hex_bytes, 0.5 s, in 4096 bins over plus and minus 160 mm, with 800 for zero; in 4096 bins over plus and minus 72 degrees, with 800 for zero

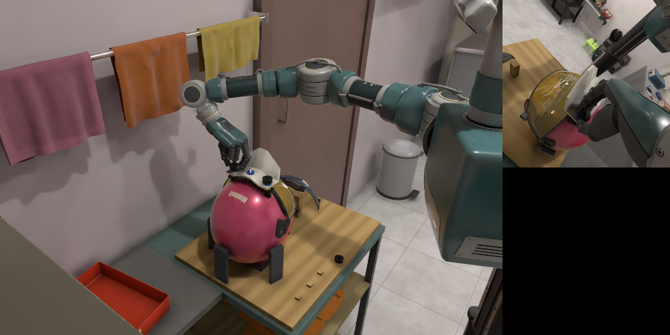R -49 556 994, -1 100 -1, 92 0 -40, 21, tips 15 29 124, 24 64 125, 7 66 125, -10 42 57, -22 41 52. Base. Camera 1639, 0 50 87, 100 0 0

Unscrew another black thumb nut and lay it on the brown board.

7FF7F87CD8027FD822C1A80B7D780080882680980182980B8018027F2800800800800800800
